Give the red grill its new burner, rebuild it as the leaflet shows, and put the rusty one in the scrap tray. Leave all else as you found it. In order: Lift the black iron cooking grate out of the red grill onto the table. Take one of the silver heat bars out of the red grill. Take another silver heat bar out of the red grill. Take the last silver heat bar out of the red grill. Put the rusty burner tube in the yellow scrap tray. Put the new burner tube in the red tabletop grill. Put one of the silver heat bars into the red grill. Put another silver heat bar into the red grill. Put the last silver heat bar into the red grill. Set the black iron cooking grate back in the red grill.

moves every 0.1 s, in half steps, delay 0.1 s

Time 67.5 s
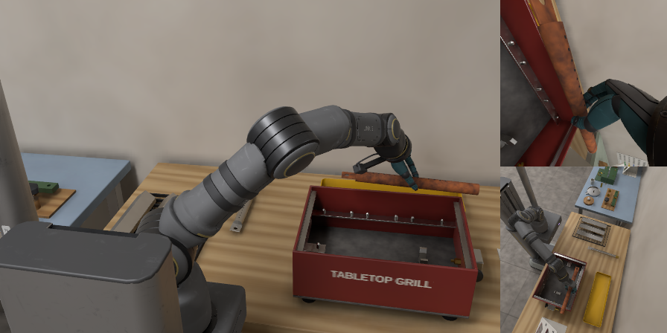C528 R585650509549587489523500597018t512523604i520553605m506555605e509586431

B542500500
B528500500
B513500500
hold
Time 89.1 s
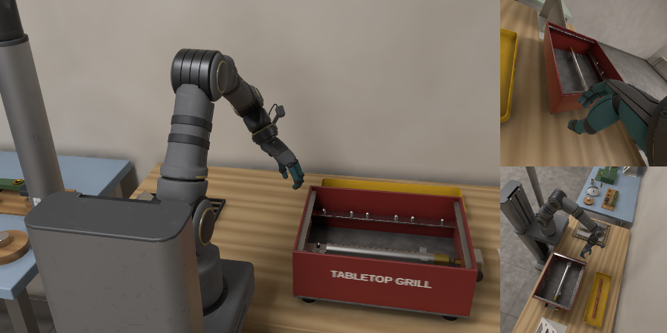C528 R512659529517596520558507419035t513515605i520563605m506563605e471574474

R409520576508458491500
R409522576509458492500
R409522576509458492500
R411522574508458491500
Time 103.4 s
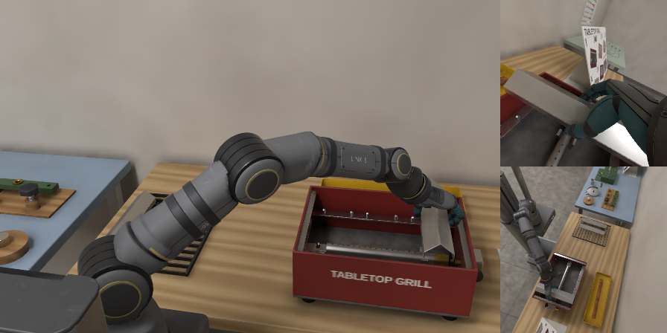C528 R589658479510590542598500478051t513507604i519570605m505570605e494595424

R500518497503502500500
R500526497
R500528500
R500538500
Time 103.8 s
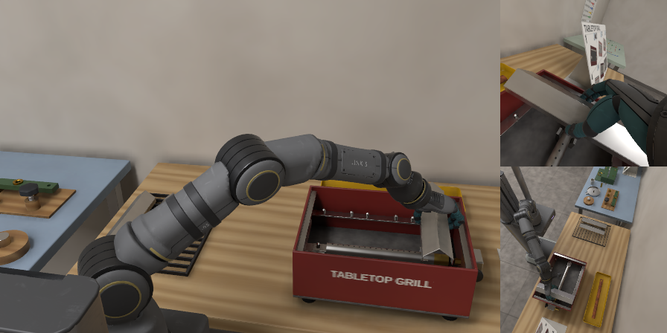C528 R589662479510590543597500477051t513507604i519570605m505570605e495596424

R498548501
R500552500
R500548500
R499540498
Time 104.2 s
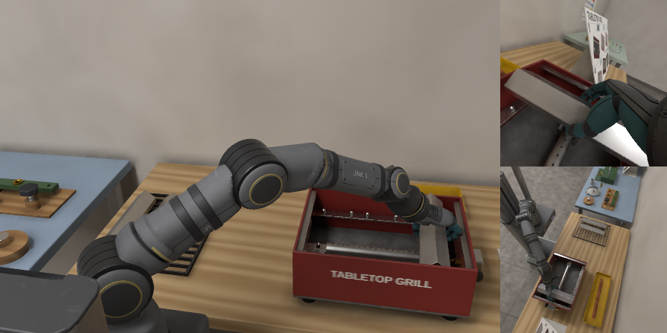C528 R589671479510590543597500477051t513507604i519570605m505570605e496600426

R499532498t501520498m501491499
R503532500
R501522502
hold
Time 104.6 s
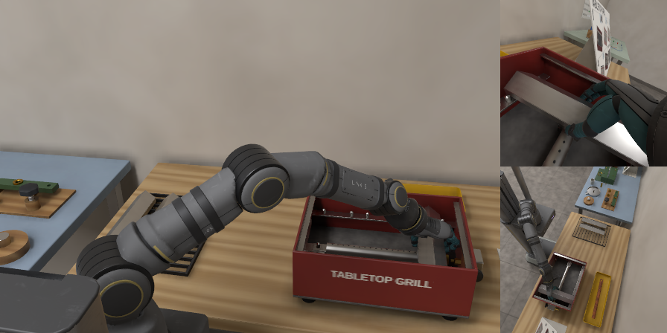C528 R589677479510590543597500477051t513506604i520570605m506570605e496603428

R499504498
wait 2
R500502500t500510500i500495500m500495500
Rt499500500i499500500m500499500
Rt500499500i500501500m500501500
Rt500499500i500502500m500502500
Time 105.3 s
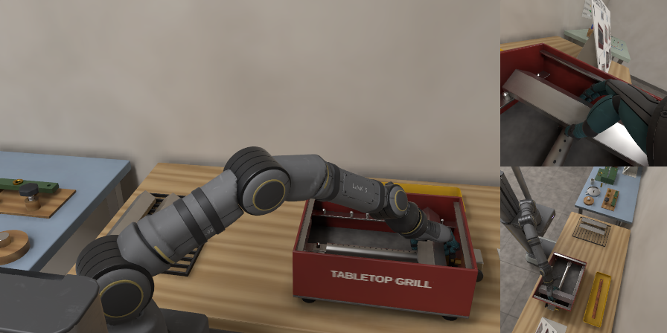C528 R589678479510590543597500477054t513504604i520571605m506571606e497603428

Rt500499500i500502500m500502500
Rt500498500i500503500m500503500
Rt500495500i500506500m500506500
Rt500497500m499505500
hold
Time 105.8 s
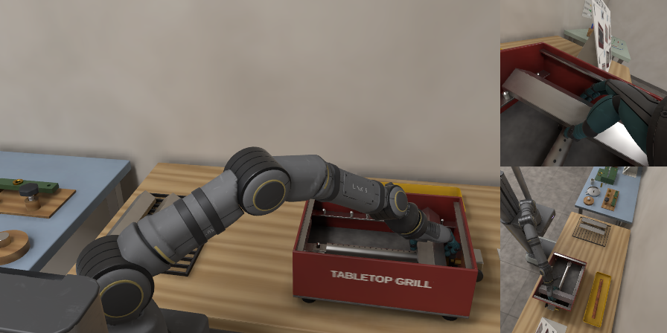C528 R589678479510590543597500477062t513501605i520576605m506576606e497603428

hold
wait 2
R498482501
R498460501
R496428501
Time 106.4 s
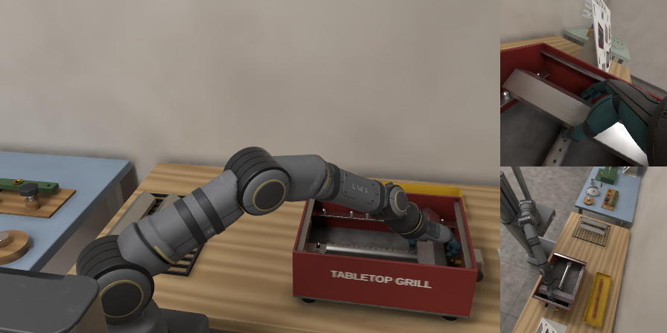C528 R589677479510590543597500477065t513501604i520578605m505577606e496602428

R491404502t500499500i500501500m500503499
R471392509m501506499
R440408522i500501500
R409430536m500501500e436424502
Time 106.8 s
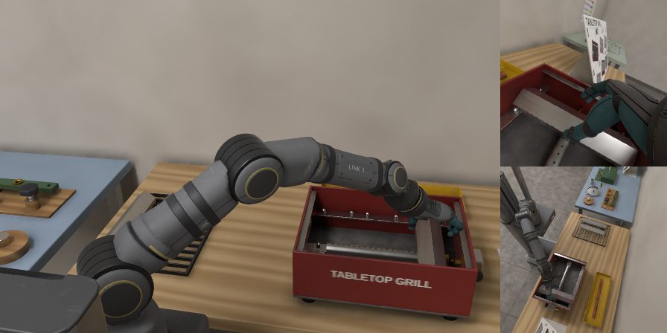C528 R586661480510590543597500477067t513500604i520578605m505579605e490591426

R393454542e428430509
R385476544e425440514
R380490545e425450520
R379500546e425460520
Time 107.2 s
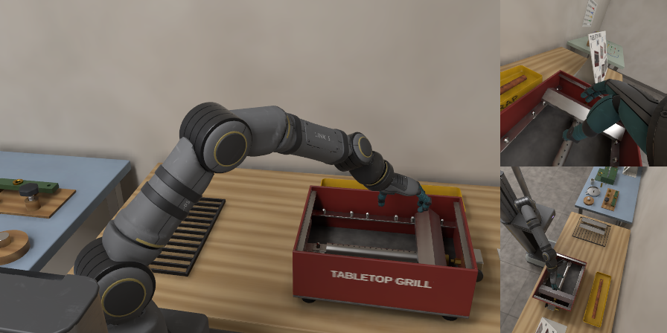C528 R567653487510590543597500477067t513499604i520579605m505580605e477579428

R379506546e429468519
R379508546e436474515
R380508545
R380508545498502501500
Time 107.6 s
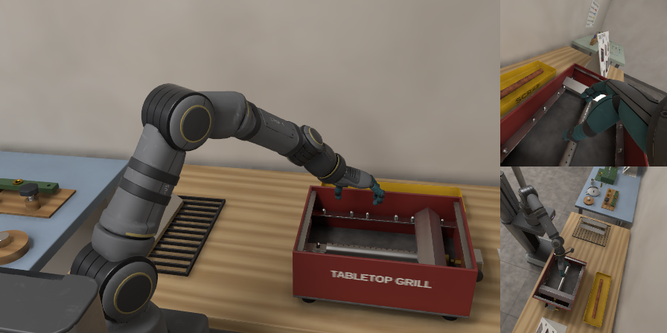C528 R545653496510590543597500477067t513499604i520579605m505580605e464574431

R380508545
R380508545
R382508544
R381508542
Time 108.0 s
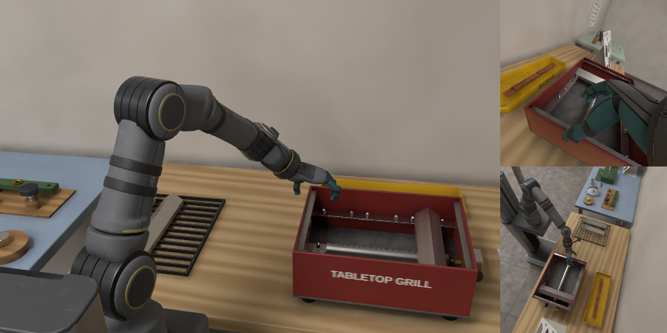C528 R523655504511590543597500476067t513499604i520579605m505580605e456572433

R381508542
R379508541498500501500
R381508539
R381508539
